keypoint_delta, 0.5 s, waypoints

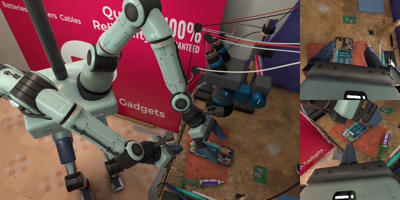R 100 727 424, 70 58 41, 51 -1 -86, 0. L 236 717 428, 61 70 -37, -47 -5 -88, 94. Camera 1534, 0 74 67, 100 0 0

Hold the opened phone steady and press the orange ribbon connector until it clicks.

R525511502497495510498496511 L532518494515507516500495524
